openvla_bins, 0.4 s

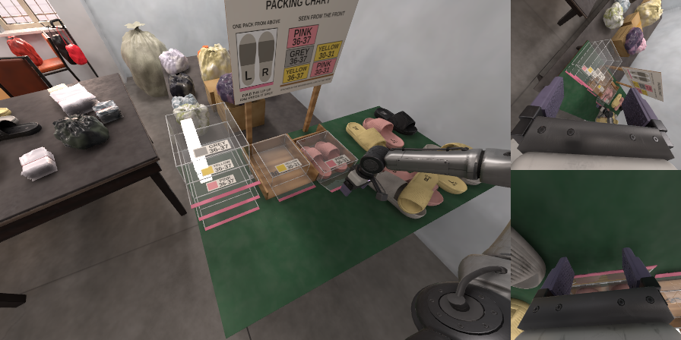R 401 71 733, 0 62 79, -91 32 -25, 78. L -339 -80 68, -6 -4 100, 45 -90 -1, 94. Base. Head -36 52. Camera 658, 0 -62 -79

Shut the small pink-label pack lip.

118 96 122 128 128 128 210 128 128 128 128 128 128 255 128 128 128 128 128
